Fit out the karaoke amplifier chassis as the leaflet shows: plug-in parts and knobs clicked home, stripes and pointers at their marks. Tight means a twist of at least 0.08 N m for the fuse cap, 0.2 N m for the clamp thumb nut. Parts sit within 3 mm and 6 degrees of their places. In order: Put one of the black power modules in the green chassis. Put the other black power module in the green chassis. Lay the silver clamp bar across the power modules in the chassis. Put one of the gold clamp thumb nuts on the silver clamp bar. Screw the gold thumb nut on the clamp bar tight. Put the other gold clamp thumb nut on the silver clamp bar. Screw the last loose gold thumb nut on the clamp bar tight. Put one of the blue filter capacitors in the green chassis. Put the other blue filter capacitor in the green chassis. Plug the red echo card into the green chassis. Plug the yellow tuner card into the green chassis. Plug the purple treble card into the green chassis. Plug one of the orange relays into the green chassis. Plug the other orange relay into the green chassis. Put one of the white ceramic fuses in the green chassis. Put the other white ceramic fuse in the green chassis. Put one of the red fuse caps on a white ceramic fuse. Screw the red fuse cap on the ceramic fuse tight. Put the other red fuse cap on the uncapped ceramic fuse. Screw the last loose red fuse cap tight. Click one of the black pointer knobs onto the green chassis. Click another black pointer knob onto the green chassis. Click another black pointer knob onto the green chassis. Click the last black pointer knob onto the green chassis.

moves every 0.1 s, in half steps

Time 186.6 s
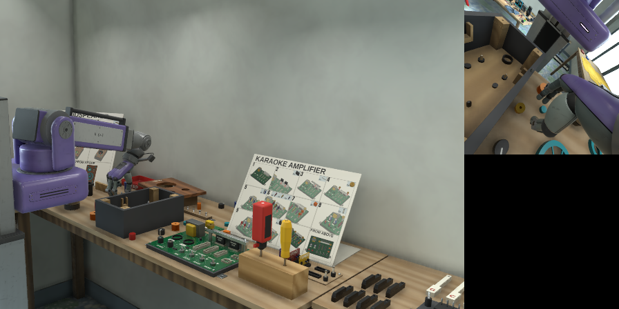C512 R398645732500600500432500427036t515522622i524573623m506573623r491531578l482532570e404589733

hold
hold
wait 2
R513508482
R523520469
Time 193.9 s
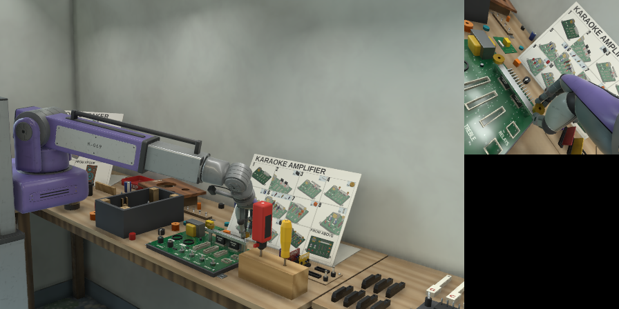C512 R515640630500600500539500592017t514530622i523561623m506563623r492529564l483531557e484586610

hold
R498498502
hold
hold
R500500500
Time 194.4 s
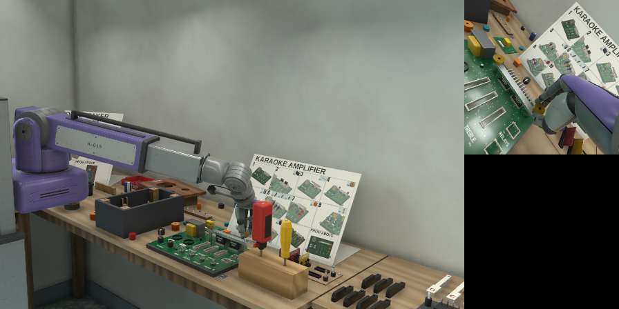C512 R515640631500600500539500592017t514530622i523561623m506563623r492529564l483531557e484586610

R500502500
R500504500
R500506500
R498508500
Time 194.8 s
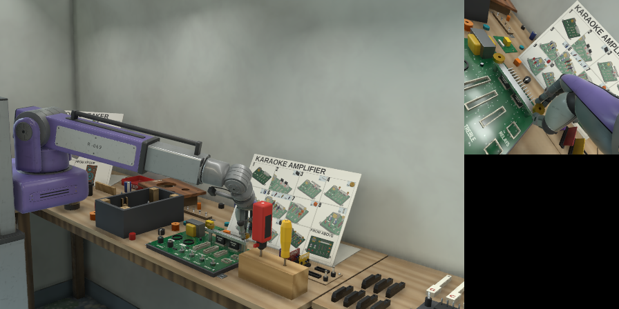C512 R515642630500600500539500592017t514530622i523561623m506563623r492529564l483531557e484587610

R498508500
R498506500
R500502500
hold
Rt502513496
hold
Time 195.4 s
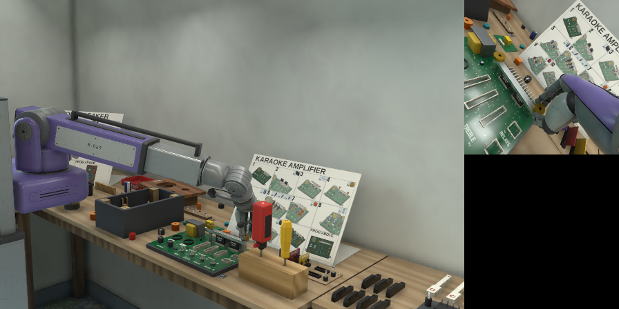C512 R515643630500600500539500592017t514530621i523561623m506563623r492529564l483531557e484588610

R498500500500506500500
R498500500500514500500
R498500502500532500500
R500500502500554500500
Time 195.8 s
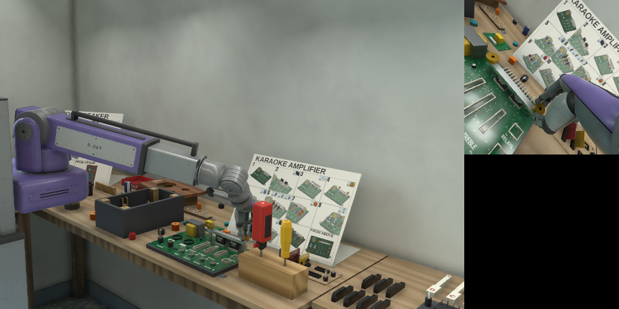C512 R515643631500600501553500585017t514530622i523561623m506563623r492529564l483531557e481588611

R500500502500576500500
R498500500500594500500
R498500500500604500500
R498500500498608500500
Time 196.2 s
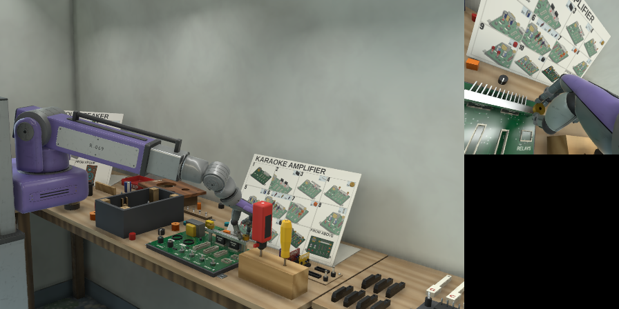C512 R515643631499600501593500536017t514530621i523561623m506564623r492529564l483531557e468588620

R500500500498608498500
R500500502498604498500
R498500502498602498500
R500500500498604500500
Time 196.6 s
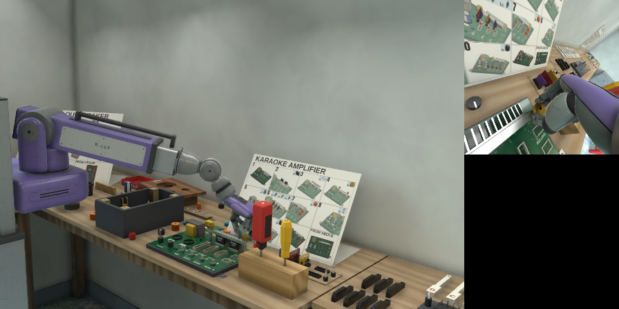C512 R515643631500600502594500465017t514531621i523562623m506564623r492529564l483531557e463587635

R500500500498608500500
R500500500498610500500
R500500500498610500500
R500500500498610502500t502512496i500494498m500490496
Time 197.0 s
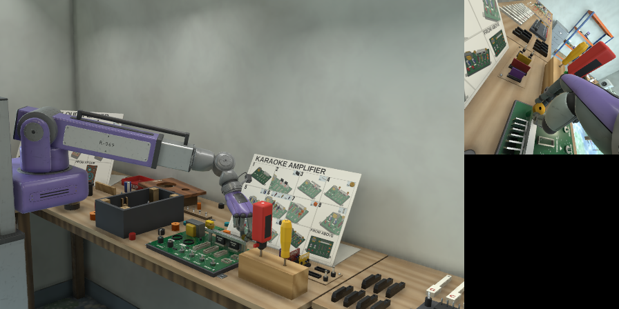C512 R516643630501600501553501415017t514531621i523562623m506564623r492529564l483531557e472588650

R498500500498610502500
R498500500498608502500
R498500500498608502500
R500500500500610502500
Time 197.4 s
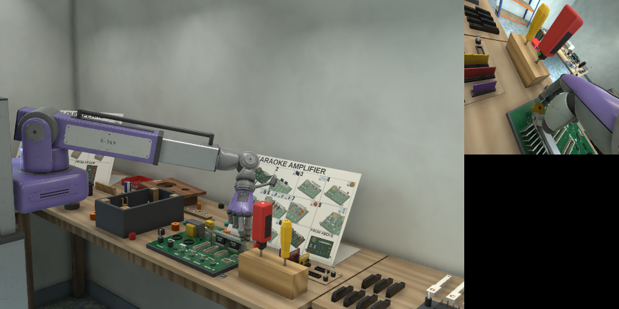C512 R515643630502600499471500404017t515530622i525561622m507564623r492529564l483531557e492588656

R500500500500602502500
R500498500500584504500
R498498500500560504500
R498500500502532502500
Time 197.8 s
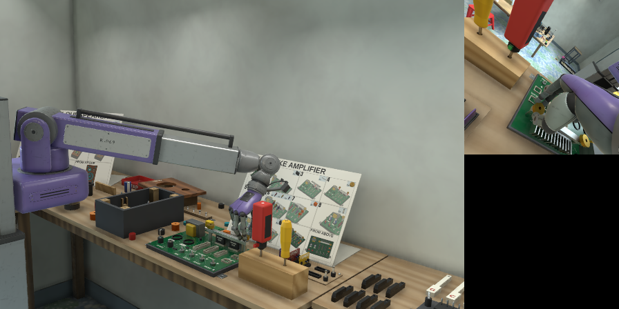C512 R515643630500600499429499429017t515530622i525561622m507564623r492529564l483531557e507589652

hold
R498498500500502500500
hold
Rt501511497i499495499m499492497
R498500502502500500500t501504499i499498500m500497499r500500499
R498500502502498500500t500499500i500501500m500501500r500501500l501500500
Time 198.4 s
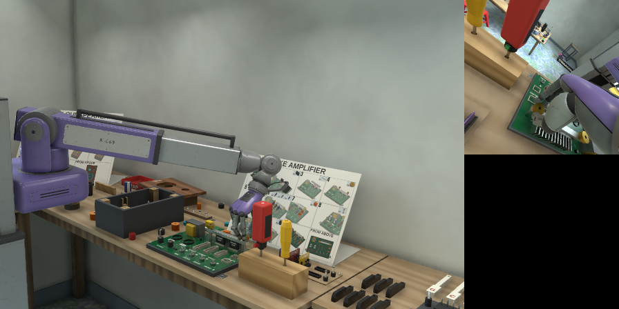C512 R515643630500600499426500433018t515530622i525562622m506564623r493529564l483531557e508589651

R498500502502494500500r499500500l499500500
R500500502502490500500t500499500i500501500m500501500r500500499l499500500
R500500502500472500500i500501500m500501500r500500499l500500501
R500500500500450500500t500498500i500502500m500502500l501500500
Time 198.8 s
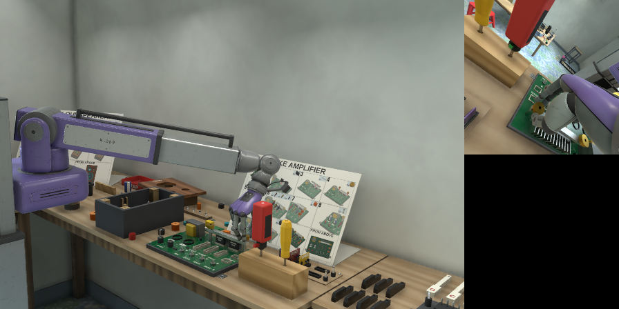C512 R516643630500600500432500426022t515528622i525564623m507566623r492529564l482531556e507589652

R498500500500424500500t500497500i500503500m500504500
R498498500500404500500m500503500
R498498500500392498500r500500501l500500501
R498496500500390498500i500502500m500501500r499499505l500500506
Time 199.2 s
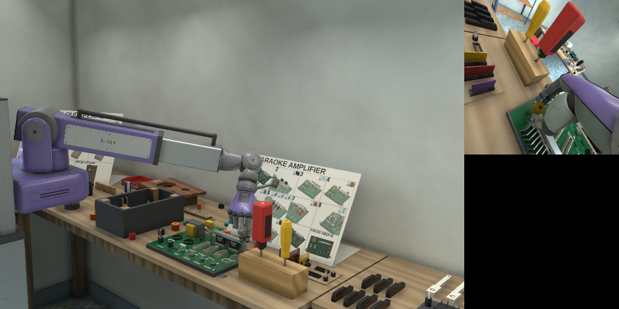C512 R515643630499600501478500403027t515526622i525566623m507569623r493529564l483531556e491588656

R498496500498388498500i499502500r499501510l500500505
R498498500498388498500i499502500l500501509
R498498500500388498500i499502500r499501506l500500504
R498498500502388498500r500502505l499501507
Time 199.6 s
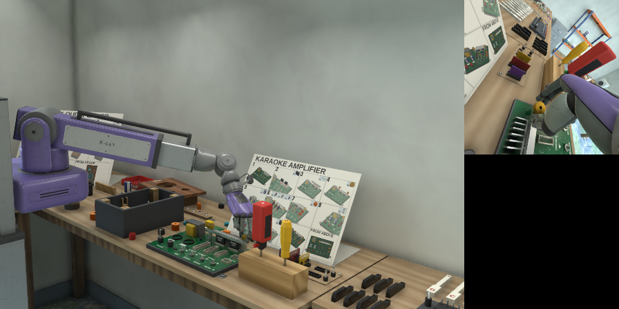C512 R515643630498600500552501414029t515526622i524569623m507570623r492530573l483531564e472588649

R498496498502392496500r500501503l500501502
R498496498502396496500r500501502l500501505
R498498498502400496500r500500501
R498498498502400498500l500501502
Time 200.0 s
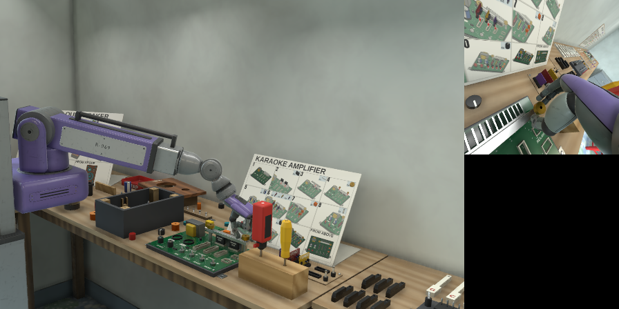C512 R515643631499600499598501481029t515525622i524570623m507570623r492531578l482532569e463587635

R500498498502398498500l500501501
R502496498502392498500
R502496498504390498500l500500501
R502496498504390500500
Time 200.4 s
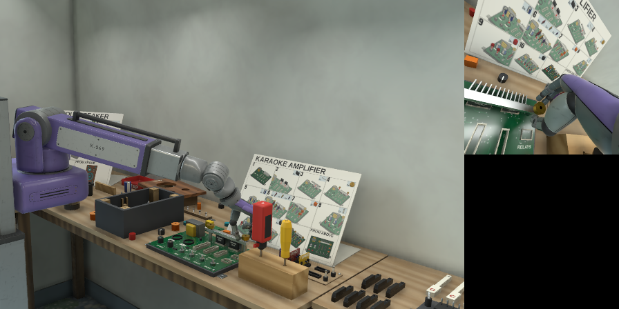C512 R515643630499600498590501543029t515525622i524570623m507570623r492531578l482533570e469588619

R500496498504398500500
R500498498502414500500
R500498498502442500500
R500498500502470502500
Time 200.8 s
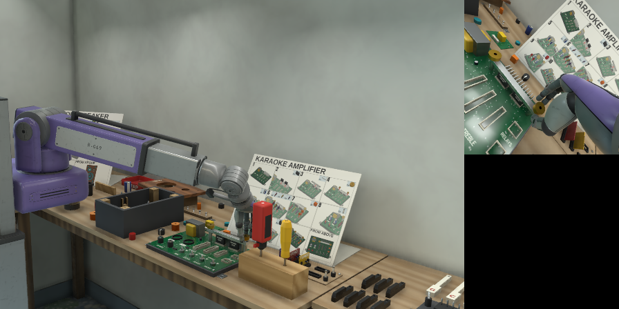C512 R515643630501600499543501590029t515525622i524570623m507570623r492531578l482532570e482588610

hold
hold
Rt500501500i500501500m500498500
R500498500500502500500t500504500i500497500m500495500
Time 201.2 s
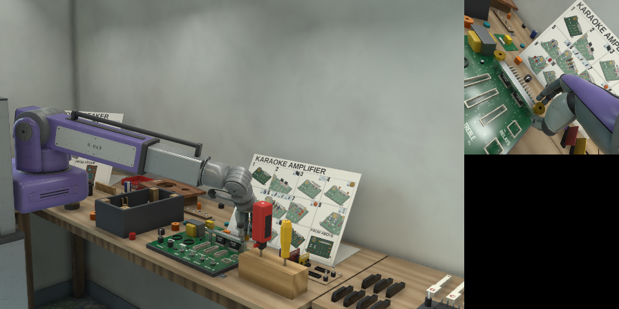C512 R515643630500600500539500592029t515526622i524570623m507569623r492531578l482532570e484588610

Rm500495500
Rt500504500m500495500
R498498502500502500500t500504500i500497500m500495500
Rt500499500i500497500m500499500
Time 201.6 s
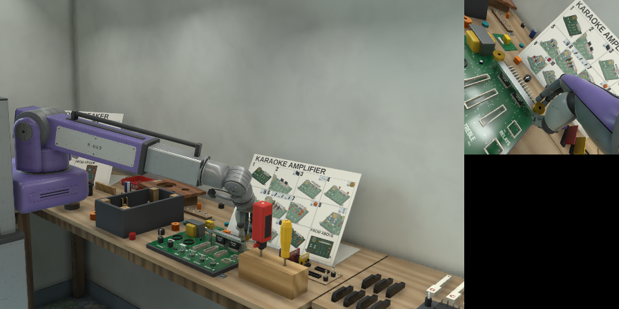C512 R515643630500600500540500591021t515529622i524566623m507564624r492531578l482532570e484588610

R498500502500506500500i500497500
R500500500500512500500i500497500
R498500500500536500500i500496500
R498498500500560500500t500501500i500499500m500498499
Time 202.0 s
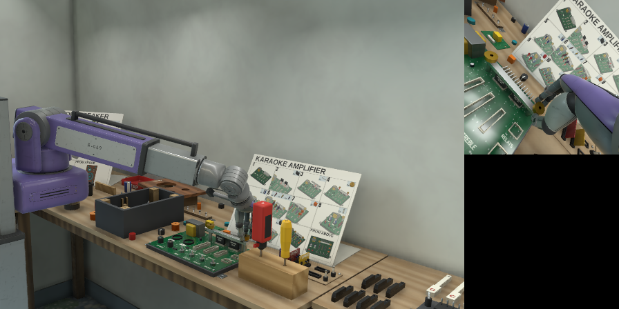C512 R515643630499600500555500583022t515527622i524563623m507564623r492531578l482532570e481588611

R498498502500586500500t501507498i500498499m500496498r500500499l501500500
R500500500498600500500t501513497i499496499m499493498r500499496l501499497
R498500500498608498500t502516495i499494498m499491497l502499496
R498498500498610498500t501514496r500499496
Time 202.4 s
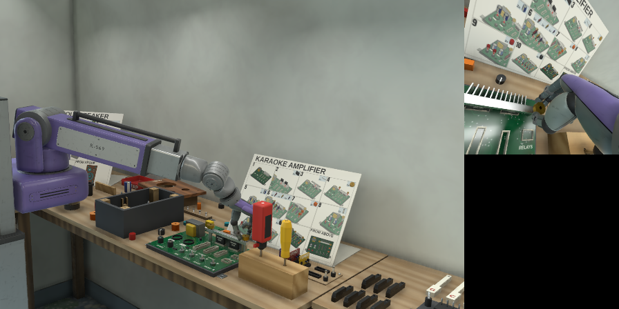C512 R515643630499600500595501530017t515531621i524563622m506564623r492530575l483531567e468588621

R498498500498606498500i499493499m500490496r500499496l502499496
R500498500498604498500t501512496m500489496r500499496l501499496
R500498500498604498500r500499496l501499496
R500500500498606500500r500499496l501499496
